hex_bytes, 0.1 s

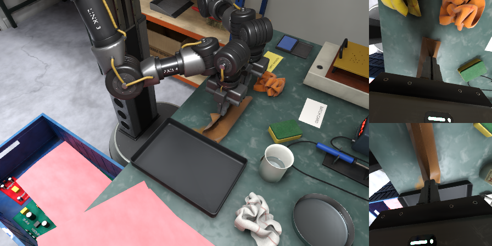R 121 632 540, -1 100 0, 82 1 -57, 2. L 212 631 668, 5 99 9, 82 1 -57, 2. Base. Camera 741, 0 79 61, 100 0 0

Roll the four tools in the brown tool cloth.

80185C82A800800800F8A80085C82A800800800F96800800800
